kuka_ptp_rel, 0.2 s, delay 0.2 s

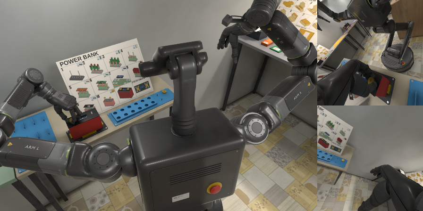R joints 136 68 -68 116 -80 110 -130, 359 -297 340, 0 0 -100, 100 0 0, 96, tips 15 -12 123, 21 106 124, 4 106 125, -13 107 122, -28 104 102. L joints 120 72 -108 89 134 -96 -92, 409 368 103, -1 -1 -100, 37 93 -1, 11, tips 20 -34 123, 25 -59 125, 4 -62 125, -10 -43 56, -22 -42 51. Torso joints 189. Base. Camera -308 160 761, 71 -18 -67, -27 -96 -2

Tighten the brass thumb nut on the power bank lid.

L: PTP_REL {A1 -0.01, A2 -0.06, A3 0.04, A4 0.00, A5 0.02, A6 0.02, A7 0.06}
L: GRIP(15.3)
L: SET_thumb({thumb_x -0.4, thumb_y 1.7, thumb_z 0.5})
L: SET_index({index_x 0.0, index_y -1.4, index_z 0.5})
L: SET_middle({middle_x 0.1, middle_y -1.9, middle_z 0.2})
